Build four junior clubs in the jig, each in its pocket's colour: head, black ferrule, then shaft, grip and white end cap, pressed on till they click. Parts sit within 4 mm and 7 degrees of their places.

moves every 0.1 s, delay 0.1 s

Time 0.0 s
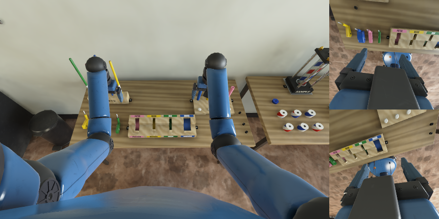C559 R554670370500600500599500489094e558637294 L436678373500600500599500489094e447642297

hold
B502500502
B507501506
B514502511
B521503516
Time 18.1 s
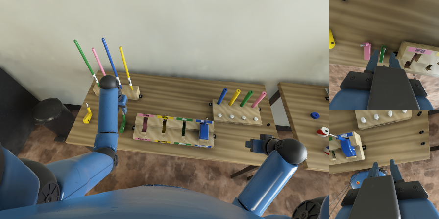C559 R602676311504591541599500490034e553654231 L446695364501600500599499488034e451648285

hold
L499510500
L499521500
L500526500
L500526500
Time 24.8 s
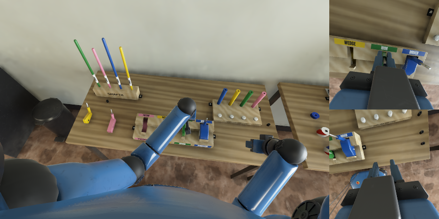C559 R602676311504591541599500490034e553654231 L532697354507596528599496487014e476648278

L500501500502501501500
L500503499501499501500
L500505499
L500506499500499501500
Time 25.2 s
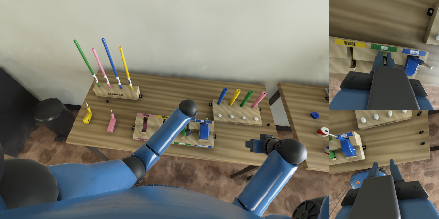C559 R602676311504591541599500490034e553654231 L532698354506595530599498486014e476648277

L500505499500499501500
L501503499
hold
hold
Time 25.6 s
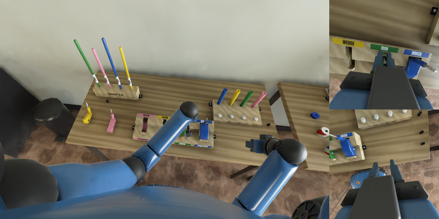C559 R602676311504591541599500490034e553654230 L532700354504595530599500488014e476648277

L500500500500500500520
hold
hold
hold
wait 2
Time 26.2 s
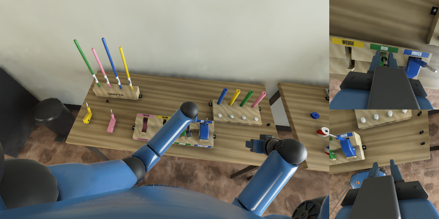C559 R602676311504591541599500490034e553654231 L533701354504595530599500488031e477648277

L500499500
L500489500
L500474500
L499458503
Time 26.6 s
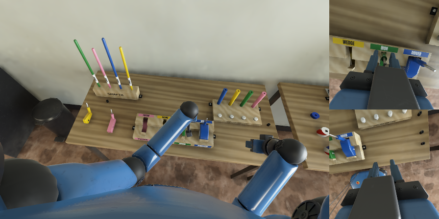C559 R602676311504591541599500490034e553654230 L533699354504595530599500488034e477648277

L497446507
L493446514
L489455519499500501500
L481466525
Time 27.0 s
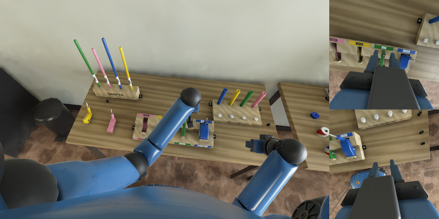C559 R602676311504591541599500490034e553654231 L531678357504595530599499487034e479646281

L472476530499500500500
L461485532499500500500
L452492532499500500500
L447499530498500500500
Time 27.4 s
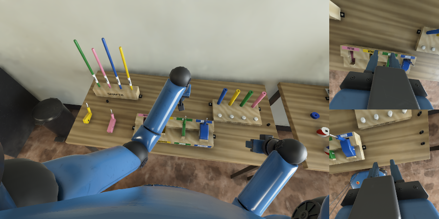C559 R602676311504591541599500490034e553654230 L519667369504596529599500487034e478642290

L444503526498500501500
L442506522498500501500
L441508519498499501500
L440509516498499501500
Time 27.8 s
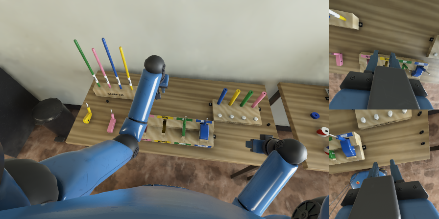C559 R602676311504591541599500490034e553654230 L495667381504597525599499487034e469642296

L439510513497500501500
L439510510497500501500
L439510508496500501500
L439511505496500501500
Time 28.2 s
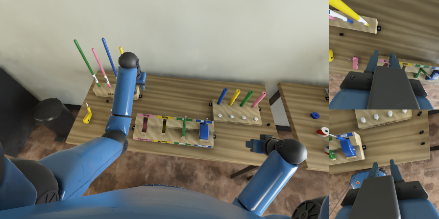C559 R602676311504591541599500490034e553654230 L468672387503598521599500488034e458641299

L438512503496499501500
L439513500495499501500
L439512498495500501500
L439513496495500501500
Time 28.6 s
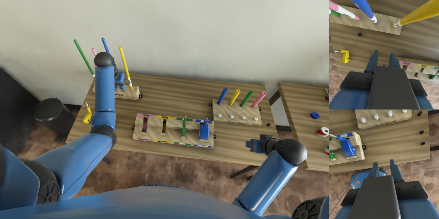C559 R602676311504591541599500490034e553654231 L441677388502599514599500488034e448639302

L439515493495499501500
L440516490495499501500
L442517488496500501500
L445519485496500502500
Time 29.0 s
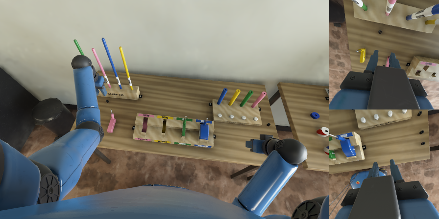C559 R602676311504591541599500490034e553654230 L414684385502600506599499489034e437635305

L450520482496499502500
L463519485497500501500
L479516490
L492510495499500501500
